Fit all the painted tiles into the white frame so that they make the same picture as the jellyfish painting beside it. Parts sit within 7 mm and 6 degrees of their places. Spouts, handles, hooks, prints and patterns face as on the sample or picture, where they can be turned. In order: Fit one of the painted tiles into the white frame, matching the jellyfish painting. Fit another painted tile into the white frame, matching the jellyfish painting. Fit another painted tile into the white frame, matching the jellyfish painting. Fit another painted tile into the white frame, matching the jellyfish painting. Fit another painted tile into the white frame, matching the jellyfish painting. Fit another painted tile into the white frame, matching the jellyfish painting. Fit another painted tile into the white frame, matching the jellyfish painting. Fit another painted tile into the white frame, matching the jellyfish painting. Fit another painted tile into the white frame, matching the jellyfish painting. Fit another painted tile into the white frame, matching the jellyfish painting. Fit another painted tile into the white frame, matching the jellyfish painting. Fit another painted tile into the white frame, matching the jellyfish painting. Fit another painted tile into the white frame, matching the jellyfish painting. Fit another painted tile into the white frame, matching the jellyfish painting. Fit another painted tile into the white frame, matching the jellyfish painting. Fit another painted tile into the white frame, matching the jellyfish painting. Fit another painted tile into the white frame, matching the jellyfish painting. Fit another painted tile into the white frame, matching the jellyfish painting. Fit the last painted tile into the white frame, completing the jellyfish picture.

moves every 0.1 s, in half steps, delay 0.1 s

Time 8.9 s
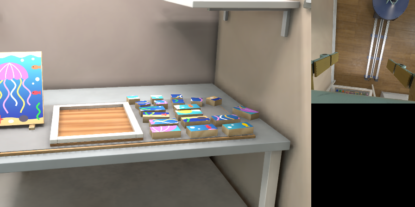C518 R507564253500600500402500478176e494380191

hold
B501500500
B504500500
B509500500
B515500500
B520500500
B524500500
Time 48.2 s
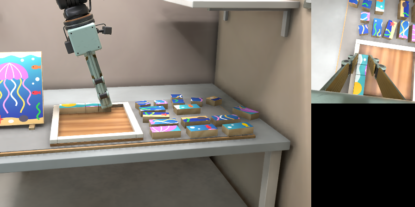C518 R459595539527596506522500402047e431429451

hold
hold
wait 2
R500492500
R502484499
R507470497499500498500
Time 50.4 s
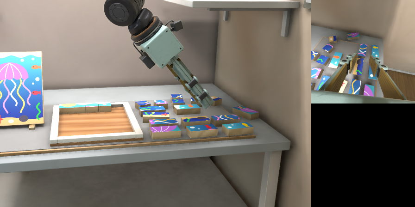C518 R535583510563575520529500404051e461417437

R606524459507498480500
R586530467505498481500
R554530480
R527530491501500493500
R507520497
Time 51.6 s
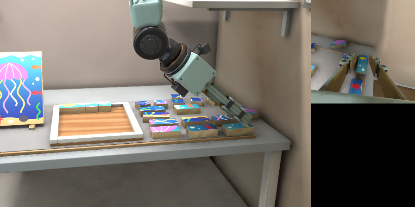C518 R557592501573565524531500405051e477428439

R500512500
R498512501
R500510500
R500512500
R500512500
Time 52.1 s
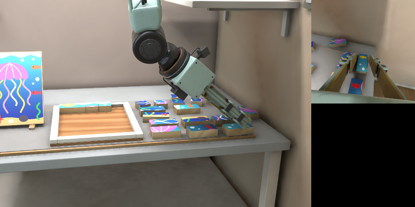C518 R557594501573564523531500405051e477431441

R500510500
R500506500
hold
R500500500
R500500500500500500481
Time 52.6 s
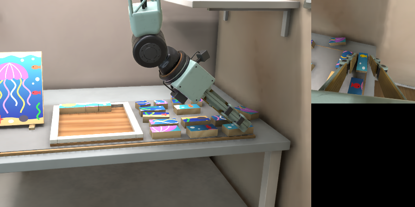C518 R557596501573564523531500405051e478432442

hold
R500500500
hold
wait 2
R500494500500500500490
R500484500
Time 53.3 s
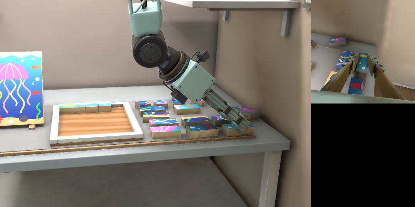C518 R557597501573564523531499405038e478432442

R500468500
R494458500500502500500
R472456505500510500500
R445462509500520500500
R421470513497532499500
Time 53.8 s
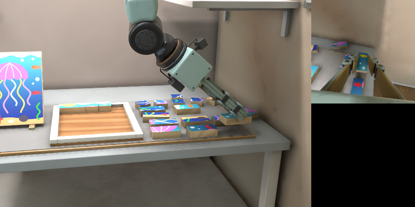C518 R554588502574564521527501404038e474426439

R405480515497538499500
R393484518497542499500
R386488518499544498500
R383492520499546498500
R380492519498546501500
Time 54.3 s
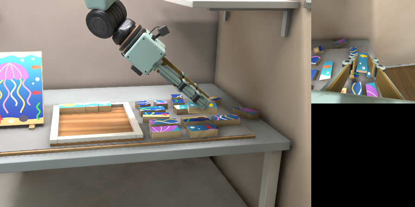C518 R526582506577564493490501401038e448429449

R380494519498546501500
R379496517498546501500
R380498519498546501500
R380498519498548501500
R382498518498548501500
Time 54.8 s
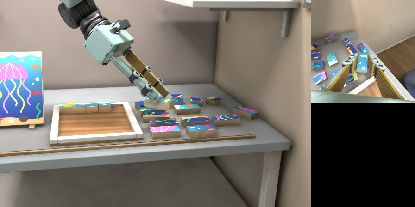C518 R498580510569564466456500410038e434439457

R384500517497546499500
R383502515497546499500
R383504515498548501500
R383504515498548501500
R385506515498550501500
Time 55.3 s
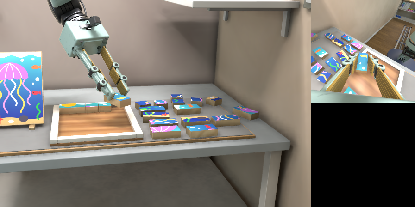C518 R468580515550564442424501435038e424456466

R383510515498550501500
R385512515498548501500
R394518511496544502500
R411522508497540503500
R441526504497528503500
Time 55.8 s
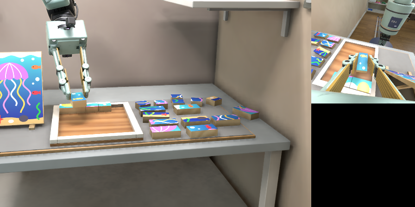C518 R440582519525564427405501469038e420476473

R470528501499516503500
R491524499
R498514501
R500504500
hold
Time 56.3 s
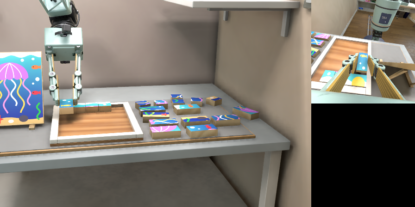C518 R434587519517564425402500478038e420485475

hold
hold
R500502500
R500506500
R500510500
R500512500
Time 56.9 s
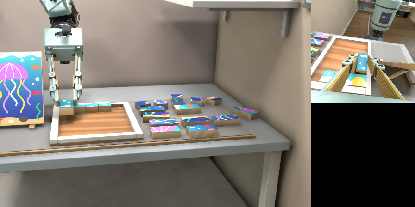C518 R434588519517564425402500478038e420485475

R500512500
R499512503
R499512503
R496512502
R494510502
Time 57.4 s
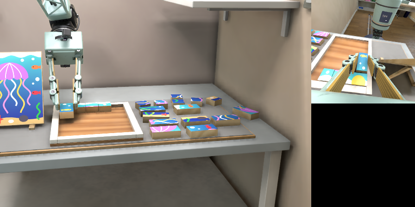C518 R434591520517564425402500478038e420488475

R494510502
R498512501
R500512500500502500510
R500510500500502500505
R500506500
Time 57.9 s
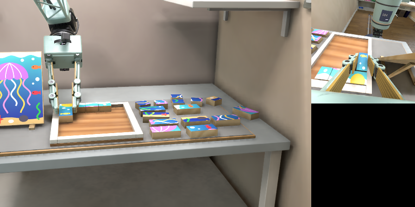C518 R433594520516564425402500478039e420490476

hold
hold
hold
R500494500
R502484499
R506470498503496501500
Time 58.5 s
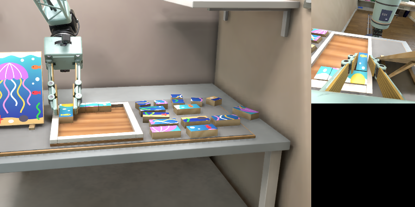C518 R433594520516564425402500479043e420491476

R516462496505490502500
R532460489510480503500
R549466482513470505500
R560472478517464506500
R566478477519460510500
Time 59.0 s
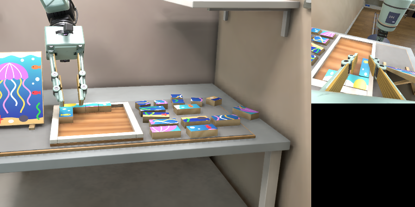C518 R439586517524568431406499467043e420473472

R570482476520458511500
R574484476520456511500
R576486475521454513500
R578490475519452516500
R581492471518450517500
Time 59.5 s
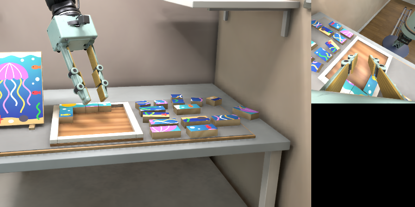C518 R457583511538580454424498435043e424440458

R585494470518448518500
R589498468515446522500
R592498467514444523500
R592504467510444524500
R590506467508446525500
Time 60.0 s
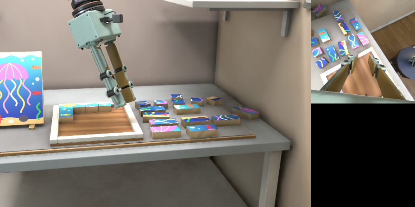C518 R480582503538591483463498407043e438416441

R587512471506450521500
R578514475504456520500
R570518476500458517500
R569526478500460515500
R551532481500470511500
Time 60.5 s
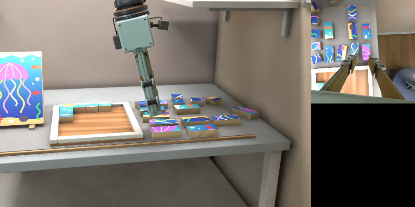C518 R501585496523597501507499400043e459408429

R529532491500484506500
R507524497501494502500
R500516500
hold
R498502501
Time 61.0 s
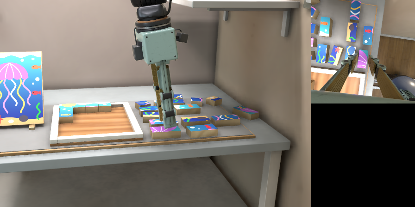C518 R508592493517599504521500402043e468411429

hold
hold
hold
R500502500
R500506500
R500508500
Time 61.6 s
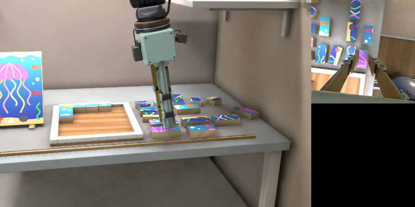C518 R508592493517598504521500402043e468411429

R500508500500498500500
R500508500
R500510500
R499510498
R499510498
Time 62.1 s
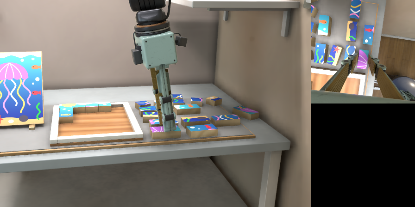C518 R508595493517598504522500402043e468413430

R500508500
hold
R500500500
R499500498500500500489
hold
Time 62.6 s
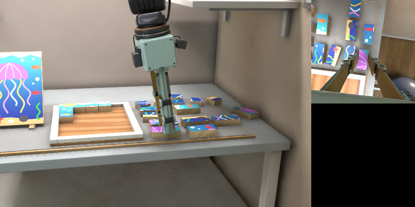C518 R508596493517598504522500402043e469414431

hold
hold
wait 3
R501500502500500500490
hold
R500500500
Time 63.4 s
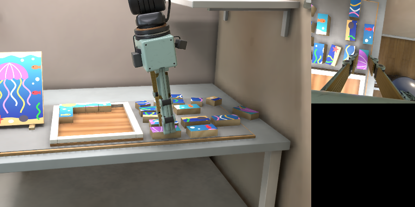C518 R508596493517598504522500402038e469414431

hold
hold
hold
R500492500
R500482500
R500466500
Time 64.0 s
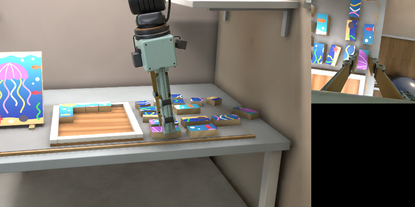C518 R508596493517598504522500402038e469413430

R496454502500506500500
R482452509498526501500
R465460521498550501500
R455474527497564499500
R451480529497570499500
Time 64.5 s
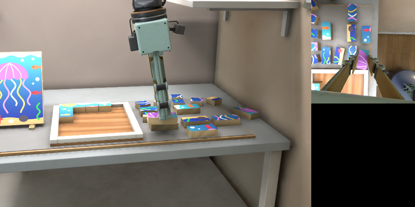C518 R504586495517599501504501400038e464408427

R451488529500570500500
R451490529500572500500
R451492529500572500500
R451492529501572502500
R451494529501572502500
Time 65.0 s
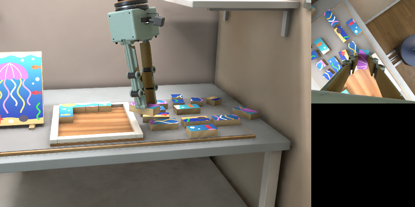C518 R492582502515598490443500418038e456412434

R451494529501572502500
R451496529501572502500
R452496526501572502500
R454498525503572501500
R454500525503572501500
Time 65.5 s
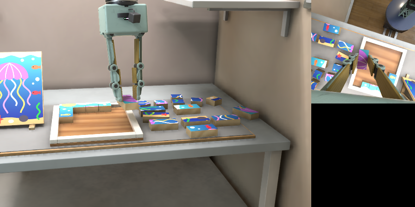C518 R479580509506598483405500469038e452417439

R452498526501572502500
R452498526501572502500
R452500526501572502500
R452502524501574502500
R452502524503574501500
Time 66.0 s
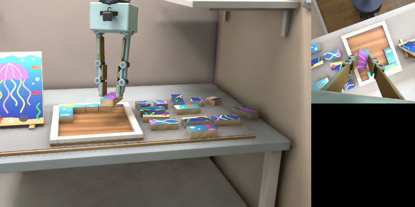C518 R467580516495598483406501533038e450421443

R453504523503572501500
R453504523503572503500
R453508523502572504500
R453512522501570502500
R454520521503564501500
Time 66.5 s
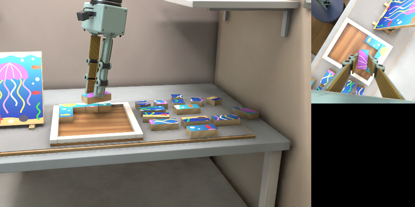C518 R454581522486598490446501584038e448421443

R467526515503546501500
R484526509503526501500
R496520502
R500512500
hold
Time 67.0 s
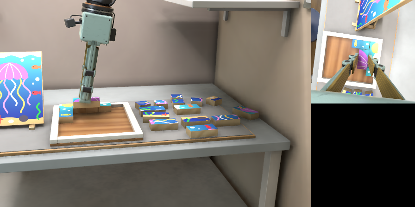C518 R447587526483598496479500598038e445422445

hold
hold
R500500500
R500504500
R500508500
R500512500
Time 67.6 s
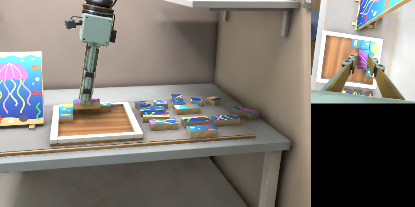C518 R447587526483598496478500598038e446423445

R500512500
R498512501
R499510503
R497510503
R496508502
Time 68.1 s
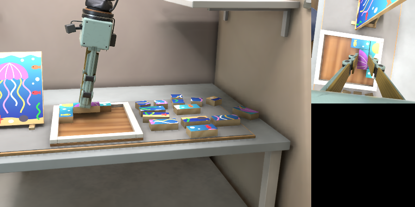C518 R447591526483598496478500598038e446425446

R496508502
R498508501500502500510
R500506500500502500505
R500504500500500500500
hold
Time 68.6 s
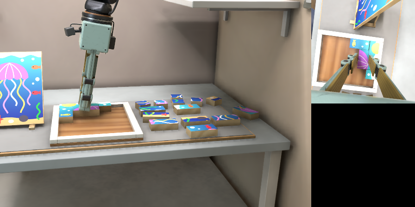C518 R446593526483598496479500598048e445426447

hold
hold
R499494498
R502486499
R514470503501500497500
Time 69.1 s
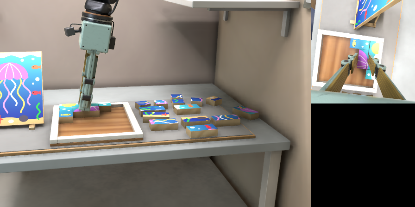C518 R446592526483598496479500598043e445426447

R535462507501500493500
R571460514503500486500
R603466520504500479500
R625478525505500476500
R628490528505500474500
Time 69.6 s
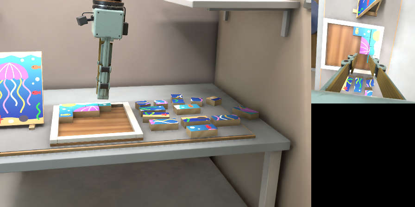C518 R463583529493600499479500598043e448422443

R630504527504500472500
R625514525506500472500
R608526521506500474500
R585536517506500478500
R548542511
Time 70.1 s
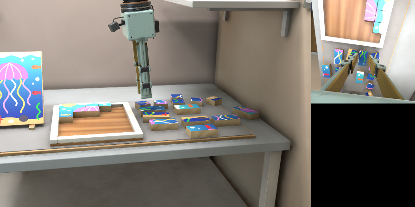C518 R495587536513599503479500598043e458428446

R519534505
R503522501502500495500
R500512500
R500504500
hold
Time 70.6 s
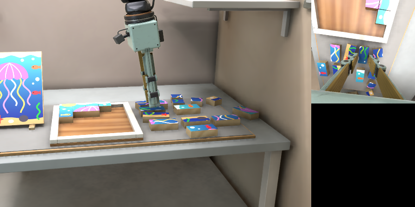C518 R498592536516599504479500598043e459431448

hold
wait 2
R500504500
R500508500
R500512500
R500512500
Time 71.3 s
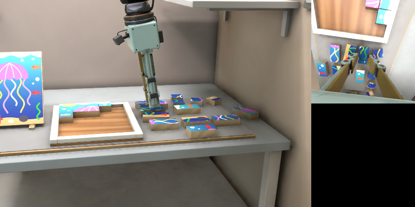C518 R497593536517599504479500598043e459432448

R500512500
R500510500
R500510500
R500510500
hold
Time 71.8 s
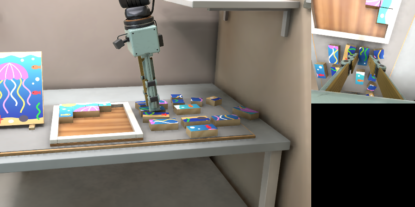C518 R497596536517599504479500598043e459433449

hold
R500500500500500500489
hold
R500502500
hold
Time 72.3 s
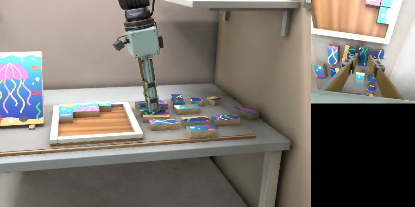C518 R498597536517599504479500598039e459434449

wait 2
R500494500500500500490
R500484500
R499464498500498500500
R494452496500494500500
R474448483500480500500
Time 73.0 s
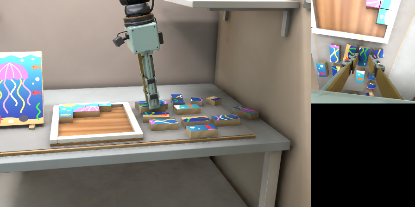C518 R497592536517598504478500597038e459432448

R448456467498462501500
R426464452497446499500
R417472445498440501500
R414482442496436502500
R414486442497434503500
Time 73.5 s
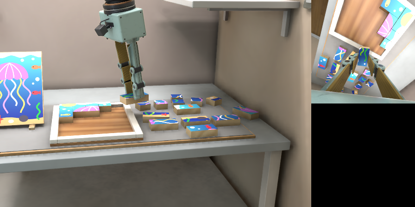C518 R482582526515598512441500580038e451415438

R412490443497434503500
R414492442495436504500
R415496444494436502500
R417500445494436502500
R418502447497436503500
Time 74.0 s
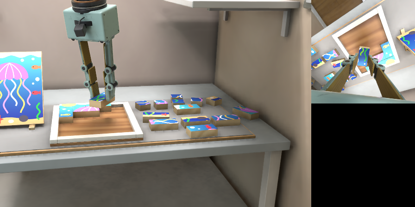C518 R459580511507598517406501534038e442403428

R421506448497438503500
R426514452497442503500
R432520456497448503500
R452528472497464503500
R475530486497482503500
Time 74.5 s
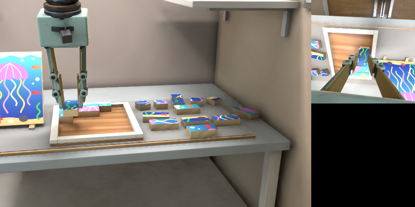C518 R440583499499598518401502483038e435398424

R492526497497494503500
R497516499
R500504500
hold
hold
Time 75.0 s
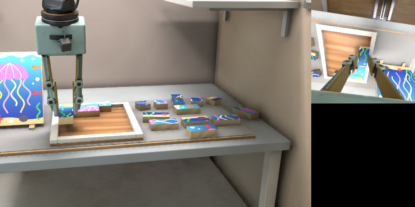C518 R438588498496599517402500479038e435401427

hold
R500502500
R500506500
R500510500
R500510500
R500510500
R501512502
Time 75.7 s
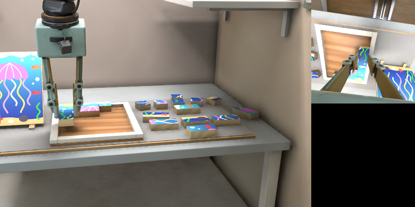C518 R438589498496599517402500479038e435402428

R499512503
R497512503
R494510502
R496510502
R498510501
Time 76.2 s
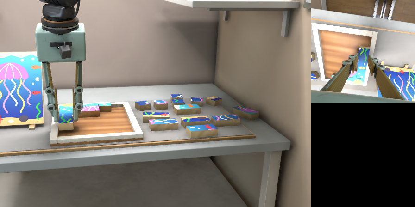C518 R438592498496599516402500479038e435404431

R498510501502498499510
R498510501500498500505
R499506498500500500500
hold
hold
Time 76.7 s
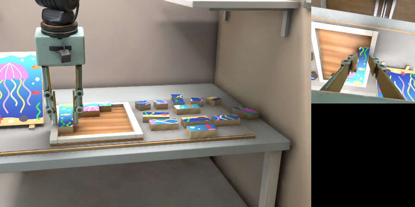C518 R438595498497599517402500478043e434406432

hold
hold
hold
R500494500
R501486502
R507472501500496500500
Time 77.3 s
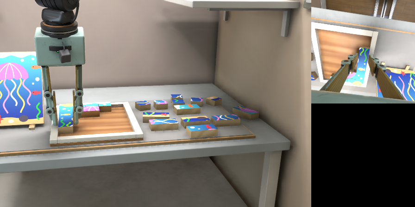C518 R438594498497599517402500478043e434405432

R516462502498490501500
R543458506493472499500
R572464512490454496500
R592476514487442495500
R597482515487440495500
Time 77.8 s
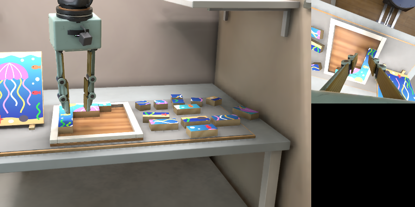C518 R448585500495599511410500456043e439402427

R599490514488438492500
R597494515489438489500
R597496515492438486500
R597500515493438483500
R598502512495436483500
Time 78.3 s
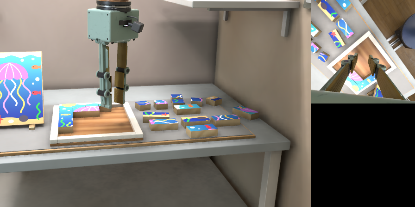C518 R473582503499600500448499415043e452407430

R596506513497436482500
R596512513497436482500
R593518512499438481500
R584526509501446482500
R569532506503454486500
